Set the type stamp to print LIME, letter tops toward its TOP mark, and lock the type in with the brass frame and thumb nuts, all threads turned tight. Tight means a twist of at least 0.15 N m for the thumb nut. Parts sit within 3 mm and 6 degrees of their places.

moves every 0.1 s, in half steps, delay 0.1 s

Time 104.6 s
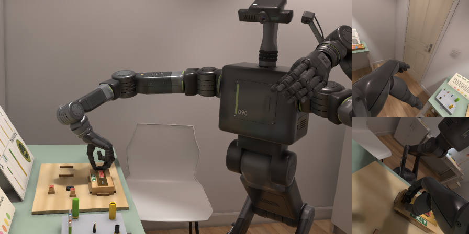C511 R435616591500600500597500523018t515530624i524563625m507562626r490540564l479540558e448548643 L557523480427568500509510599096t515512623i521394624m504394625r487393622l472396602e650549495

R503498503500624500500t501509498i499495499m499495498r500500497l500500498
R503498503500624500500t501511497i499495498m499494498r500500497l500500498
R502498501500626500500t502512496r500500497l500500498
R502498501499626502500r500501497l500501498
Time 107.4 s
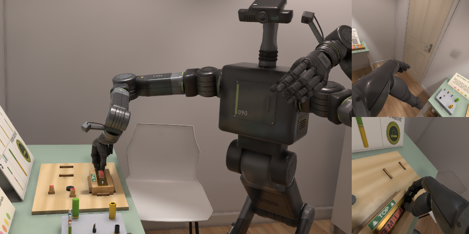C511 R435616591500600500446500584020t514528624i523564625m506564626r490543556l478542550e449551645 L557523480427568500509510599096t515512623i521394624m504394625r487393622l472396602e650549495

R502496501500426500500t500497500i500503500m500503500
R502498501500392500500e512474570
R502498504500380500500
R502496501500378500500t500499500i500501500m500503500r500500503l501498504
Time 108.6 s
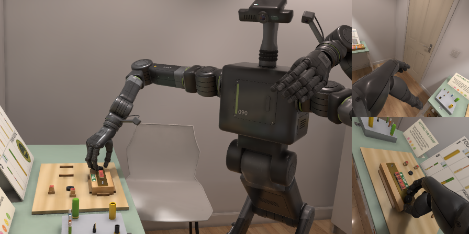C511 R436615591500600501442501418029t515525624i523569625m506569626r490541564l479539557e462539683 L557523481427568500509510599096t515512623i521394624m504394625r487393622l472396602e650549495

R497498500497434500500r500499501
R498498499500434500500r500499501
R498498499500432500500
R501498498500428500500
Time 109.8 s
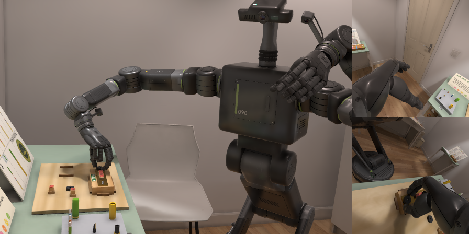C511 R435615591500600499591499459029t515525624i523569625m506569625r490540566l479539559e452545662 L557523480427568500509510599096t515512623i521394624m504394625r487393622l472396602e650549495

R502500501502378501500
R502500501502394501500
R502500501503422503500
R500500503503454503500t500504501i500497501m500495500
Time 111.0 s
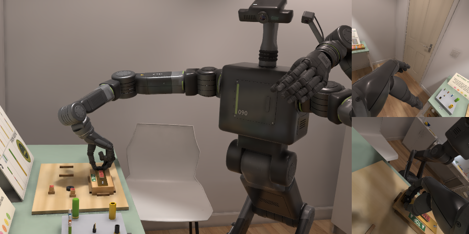C511 R435616591500600500589500546018t515529624i524563625m506562625r490540565l479539559e448548641 L557523480427568500509510599096t515512623i521394624m504394625r487393622l472396602e650549495

R502498501500588500500t502521493i498490497m500490496r500500497l501500497e506494552
R502498504500616500500r500500497
R503496503500624500500l501501498
R502496501499626502500r500500497l500501498
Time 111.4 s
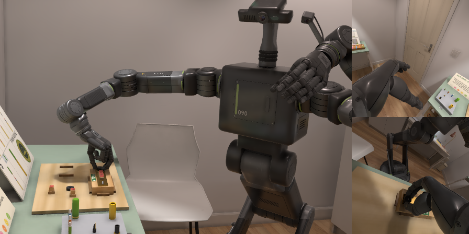C511 R435616591500600501599500490016t515531624i524563625m506562625r490540561l479540556e449547649 L557523480427568500509510599096t515512623i521394624m504394625r487393622l472396602e650549495

R502496501499626502500l500500498
R502498501497624500500r500500497l500500498
R502498501497622500500
R502498501497610500500r499501498l500501498
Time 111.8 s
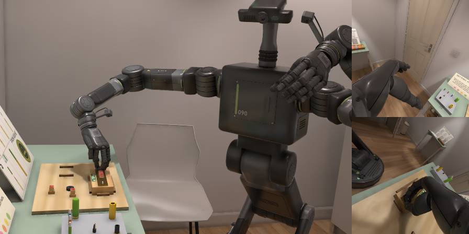C511 R435616591500600501560501420016t515531624i524563625m506562625r491540558l479540553e454544668 L557523480427568500509510599096t515512623i521394624m504394625r487393622l472396602e650549495

R502498501500596500500
R503498500500584500500
R503498500500576500500t503519494m499489495r500501499l500501499
R503498500499570502500
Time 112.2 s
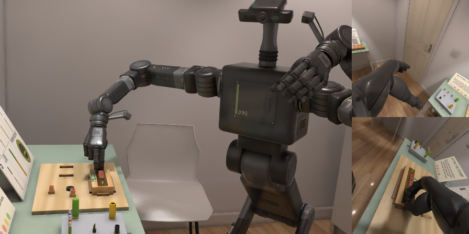C511 R435616591500600501501501400016t515531624i524563625m506562625r490541557l478541552e461540680 L557523480427568500509510599096t515512623i521394624m504394625r487393622l472396602e650549495

R503498500499566502500
R503498500500566500500m500490496r500502499
R503498500500568500500
R503498500500572500500
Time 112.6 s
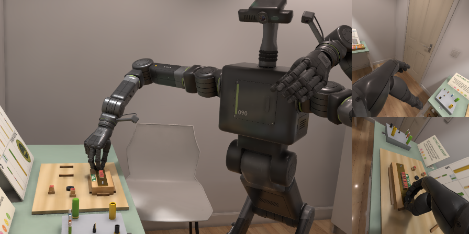C511 R435616591500600500458501409016t515531624i524563625m506562625r490543556l478542551e463538684 L557523480427568500509510599096t515512623i521394624m504394625r487393622l472396602e650549495

R501498498500572500500
R501498498500584500500
R501496498500598500500
R501498498500612500500e456528427
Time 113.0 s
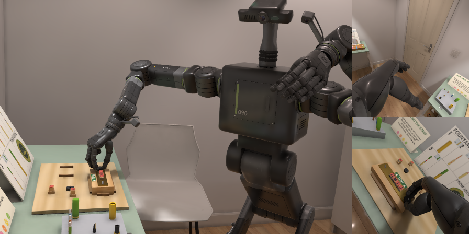C511 R435616591501600500424501435016t515531624i524563625m506562625r490543556l478542551e461540681 L557523481427568500509510599096t515512623i521394624m504394625r487393622l472396602e650549495

R500498497502622501500
R500496497502622501500
R501498498503614500500
R501496498503590500500e472518417
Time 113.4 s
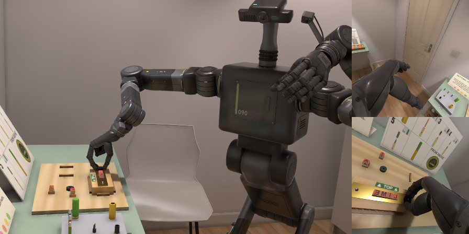C511 R435616591500600499401500515016t515530624i524563625m506562625r490543556l478542551e453545666 L557523480427568500509510599096t515512623i521394624m504394625r487393622l472396602e650549495

R500496500503560500500
R500496500503532500500t502510498i499495499m500495498
R502496501501516498500t501500500i500501500m500499500
Rt501500500m500501500
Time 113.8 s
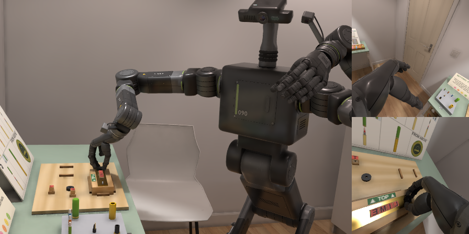C511 R435616591500600500413500550018t514530625i524563625m506562626r490543556l478542551e450548655 L557523480427568500509510599096t515512623i521394624m504394625r487393622l472396602e650549495

R502496501500500500500t501499500i500502500m500501500
R502496501500496500500t501499500i500502500m500502500
Rt501498500i500503500m500502500
Rt501496500i500504500m500505499r500498504l501498502
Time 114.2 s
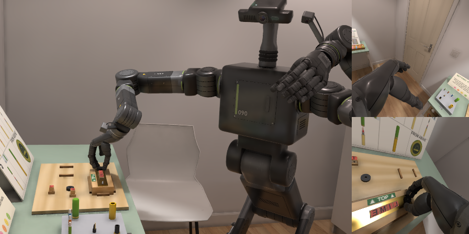C511 R435615591500600500413500550022t515528625i524565625m506565626r490543556l478542551e450548654 L557523480427568500509510599096t515512623i521394624m504394625r487393622l472396602e650549495

Rl500499503
Rt500498500r500498507l500498506
R500494500t500499500i500501500m500502500l500499504
R500480500t500497500i500503500m500503500r500500504
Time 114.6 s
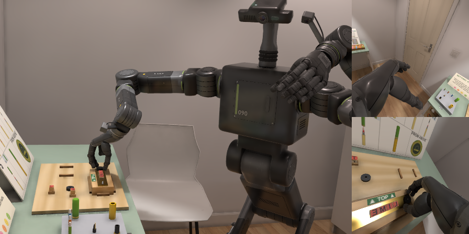C511 R435615591500600500413500550029t515524625i524569625m506569625r490541562l478540556e450548654 L557523480427568500509510599096t515512623i521394624m504394625r487393622l472396602e650549495

R500464497500498500500i500503500m500503500r500500502l501500502
R493460486500484500500r500500502
R485466472500468500500l500500502
R473478454500444500500r500500501
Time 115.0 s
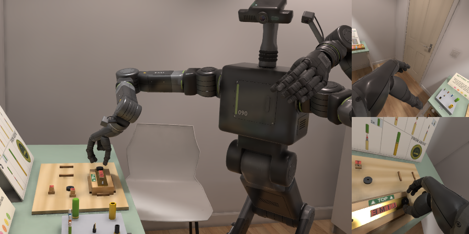C511 R434609590500600500410500544035t515522625i524572625m506572625r490541565l479539558e450547655 L557523480427568500509510599096t515512623i521394624m504394625r487393622l472396602e650549495

R466488444500424500500
R461494437500406500500
R459498437500396500500
R459498437499392502500e508488525
